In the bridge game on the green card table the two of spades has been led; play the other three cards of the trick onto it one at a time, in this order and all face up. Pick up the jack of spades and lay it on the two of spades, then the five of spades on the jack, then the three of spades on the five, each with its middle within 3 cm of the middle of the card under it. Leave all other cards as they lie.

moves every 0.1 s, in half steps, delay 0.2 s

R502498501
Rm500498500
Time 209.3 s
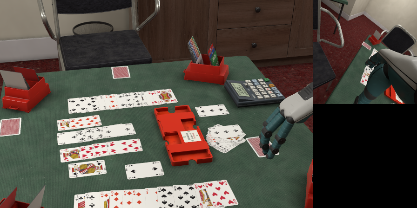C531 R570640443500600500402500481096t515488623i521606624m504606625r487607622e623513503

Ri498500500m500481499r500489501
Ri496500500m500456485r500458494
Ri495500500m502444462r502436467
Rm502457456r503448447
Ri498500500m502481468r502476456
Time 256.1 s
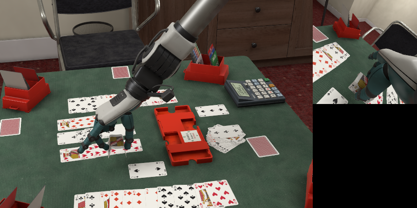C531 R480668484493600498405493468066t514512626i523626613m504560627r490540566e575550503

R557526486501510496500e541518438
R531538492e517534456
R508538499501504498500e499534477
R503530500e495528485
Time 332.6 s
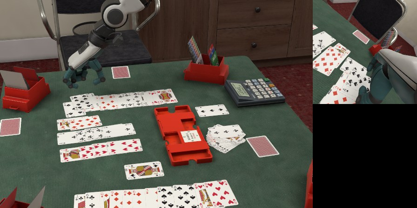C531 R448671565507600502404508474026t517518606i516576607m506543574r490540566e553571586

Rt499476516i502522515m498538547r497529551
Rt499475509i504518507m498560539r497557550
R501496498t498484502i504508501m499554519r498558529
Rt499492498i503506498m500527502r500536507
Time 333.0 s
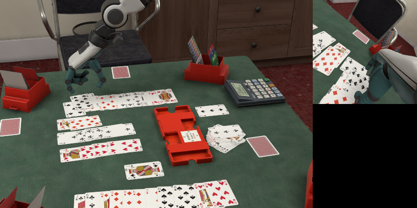C531 R448671565508600502404508474077t517496624i518600626m504575623r488563616e553571586

Rt499497499i502504499m500510499r501517498
Rr500510498
hold
hold
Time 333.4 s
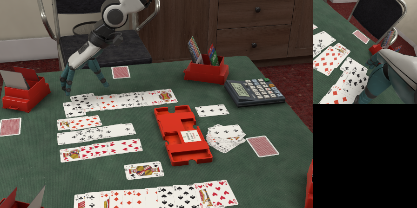C531 R448671565507600502404508474096t516488623i521606624m504604625r488602622e553571586

Ri501510496m500494500r499514495
Rr498518492
Ri501509496r498517492
Ri501509495r499510495
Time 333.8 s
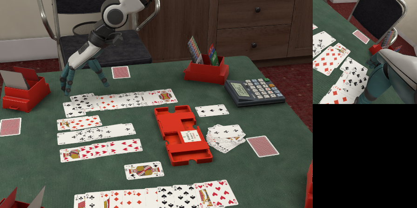C531 R448671565507600502404508474096t515488623i522610623m504603625r487613619e553571586

Ri501509495
Ri501508495
Ri501508495
Ri501506496
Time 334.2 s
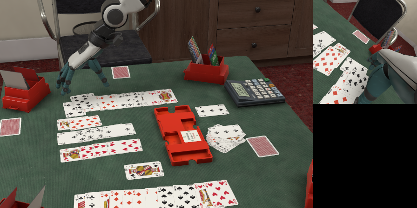C531 R448671565507600502404508474096t515487623i523621617m504600625r485627612e553571586

hold
hold
R504510498
R504524498
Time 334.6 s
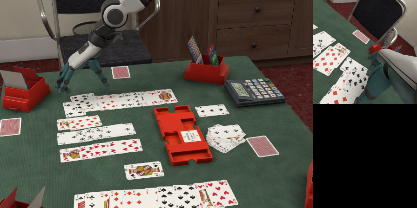C531 R448671565507600502404508474096t515488623i524625614m504600625r485627612e553571586

R504530498
R503526500
R501518498
R501512498
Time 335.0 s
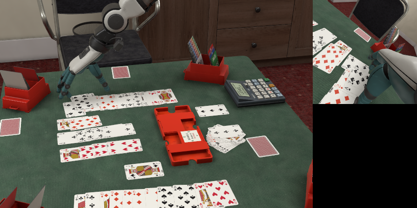C531 R449677565508600502404508474096t515488623i524625614m504600625r485627613e552575586

R501506498
R504506498
R508502499
R516502500m501500500
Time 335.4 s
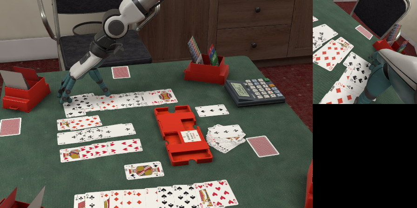C531 R449680565507600502404508474096t515488623i524625614m504600625r485627613e552576585

R518500500m501498500
R521500500m502496500
R521500500m502494501
R520500502m501494501
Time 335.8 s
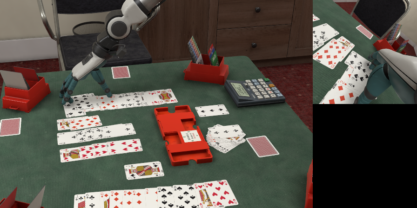C531 R451680565507600502404507474096t515488623i524625614m504601625r485627613e553573586

R520500502m500494502
R520500502m498496502
R521500500m497498502
R521500500m496501501
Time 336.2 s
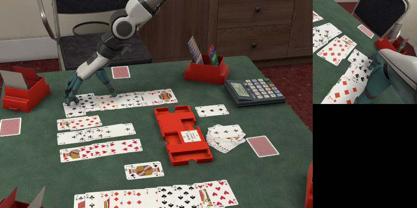C531 R454680566506600502404507474096t515488623i524625614m505597626r485627613e554570587

R521502500m497502500
R520502502m499502499
R520502502m502500498
R520500502m505497498
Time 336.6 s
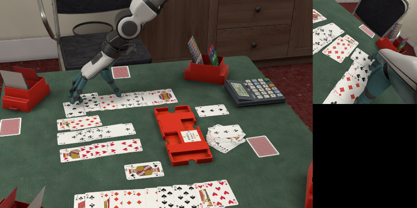C531 R458680566506600502404507474096t515488623i524625614m501602626r485627613e555567587

R521500500m507494498
R520498499m505493500
Rm502494502
R506496500m498498504
